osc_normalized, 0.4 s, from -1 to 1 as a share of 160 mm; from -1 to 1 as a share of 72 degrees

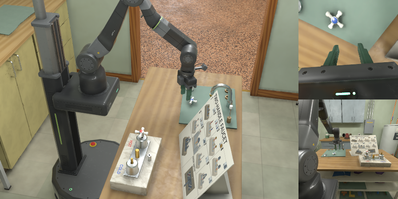R 563 -46 104, -1 0 -100, 59 -80 0, 46. Base. Camera 710 -1483 1171, -18 77 -61, 98 22 0

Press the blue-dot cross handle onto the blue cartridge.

[0.140, 0.353, -0.207, -0.005, 0.003, -0.010, 0.17, 0.000, 0.000, 0.000]
